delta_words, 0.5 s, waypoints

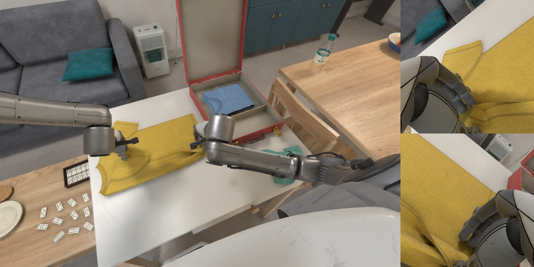R 8 652 425, 3 100 -7, -38 7 92, 28, tips 15 29 134, 25 72 136, 6 72 135, -11 73 132. L -294 652 388, 3 100 -7, 39 -8 -92, 28, tips 15 -29 134, 25 -73 136, 7 -73 136, -11 -73 131. Base. Head -24 53. Camera 682, 0 80 60, 100 0 0

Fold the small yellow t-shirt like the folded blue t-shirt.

R left 55 up 15 away 140 tipaway 4 tipleft 2 close 1t500500500m500500500r500499500 L left 62 up 15 away 143 tipaway 4 tipleft 2 open 1t500500500i500500500 B500500500
